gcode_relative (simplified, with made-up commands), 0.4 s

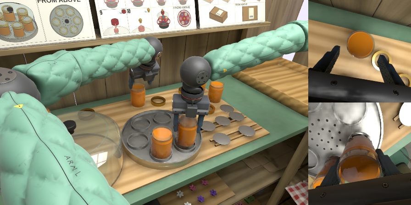R 628 -28 106, 0 0 -100, -50 -87 0, 66. L 947 4 131, 46 0 -89, 0 -100 0, 80. Base. Camera 191 332 559, 75 -39 -54, -45 -89 3

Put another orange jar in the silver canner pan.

T1 G91 G1 X-2.0 Y0.3 Z-7.0 A0.1 B0.1 C-0.6 S56.0
T2 G91 G1 X9.2 Y-0.6 Z-19.2
